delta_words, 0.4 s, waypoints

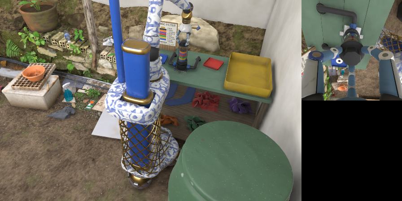R 248 810 1567, 0 100 -1, -65 -1 -76, 54, tips 0 -35 146, 30 18 147, -30 17 147. Base. Camera 1041, 0 66 75, 100 0 0

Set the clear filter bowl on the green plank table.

R up 2 away 1 cw 3 close 1i500500500m500500500 B500500500
